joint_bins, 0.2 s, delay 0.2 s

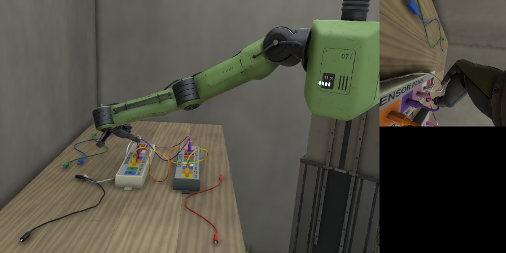R joints 12 58 40 -105 47, 139 -708 106, -80 26 -54, -32 -95 2, 24, tips 17 16 125, 15 68 126, 7 44 74, -10 40 66. Torso joints 778. Base. Camera 1105 293 543, -77 -58 -27, -62 79 4

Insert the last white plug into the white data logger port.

150 137 117 118 122 40 127 132 128 128 128 128 128 128 128 128 128 128 128 128 128 128
